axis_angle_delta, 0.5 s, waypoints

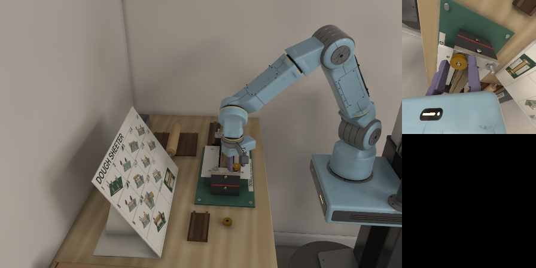R 509 198 127, -1 0 -100, 83 56 -1, 38. Base. Camera 521 1126 783, 8 -86 -50, -100 -9 -1

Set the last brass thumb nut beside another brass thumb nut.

position: 0.0 -1.9 -0.1; rotation: -0.01 0.00 -1.00 68.0
base: 0.0 0.0 0.0
